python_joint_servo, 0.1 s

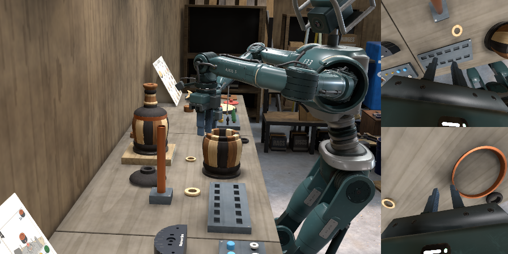R joints 98 51 -124 99 -89 62 -104, 456 -282 57, 0 0 -100, -50 -87 0, 28. L joints 106 60 -98 98 99 -94 -171, 465 318 252, 0 0 -100, -49 -87 0, 34. Torso joints 415. Base. Camera 416 1632 634, 7 -96 -27, -100 -8 2
right.servo_j([1.704, 0.889, -2.162, 1.722, -1.557, 1.075, -1.819])
right.gripper.move(0.028)
left.servo_j([1.849, 1.043, -1.719, 1.712, 1.722, -1.644, -2.990])
left.gripper.move(0.034)
torso.move(0.415)
base.move(0.000, 0.000, 0.000)

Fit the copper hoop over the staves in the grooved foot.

right.servo_j([1.702, 0.952, -2.163, 1.750, -1.579, 1.080, -1.847])
left.servo_j([1.851, 1.042, -1.718, 1.710, 1.724, -1.647, -2.991])
torso.move(0.414)
